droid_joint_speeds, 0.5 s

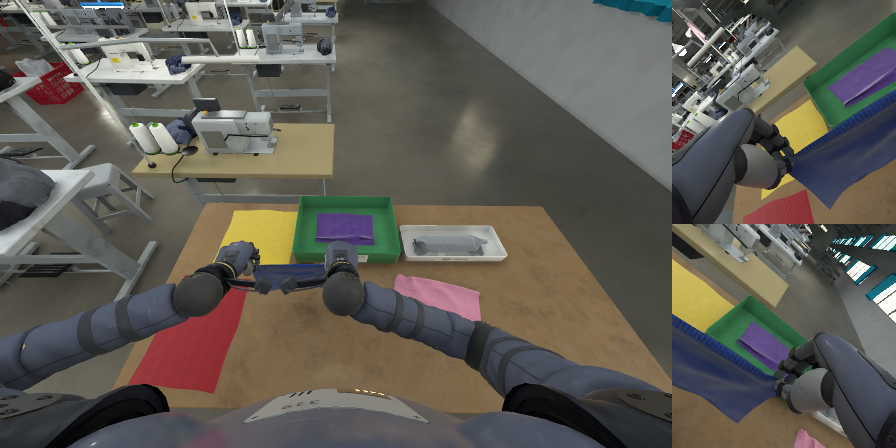R joints 23 15 -67 123 -18 -99 64, 412 4 238, 21 1 -98, 98 1 21, 0, tips 15 45 122, 21 58 125, 4 57 124, -12 54 122, -27 56 110. L joints 16 63 -54 139 0 -72 75, 410 221 238, 21 0 -98, -98 0 -21, 0, tips 16 -44 122, 20 -57 125, 4 -54 124, -12 -52 122, -28 -54 110. Torso joints 881. Base. Head 0 52. Camera 125 0 785, 61 0 -79, 0 -100 0

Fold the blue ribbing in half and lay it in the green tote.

[0.12, 0.28, 0.26, 0.07, 0.25, 0.21, -0.09, 1.00, 0.000, 0.000, 0.000, 0.000, 0.000, 0.000, 0.000, 0.000, 0.000, 0.000, 0.000, 0.000, 0.000, 0.000, 0.000, 0.32, -0.51, -0.02, -0.19, 0.03, -0.30, -0.25, 1.00, 0.000, 0.000, 0.000, 0.000, 0.000, 0.000, 0.000, 0.000, 0.000, 0.000, 0.000, 0.000, 0.000, 0.000, 0.000, -0.001, 0.000, 0.000, 0.000, 0.00, 0.00]
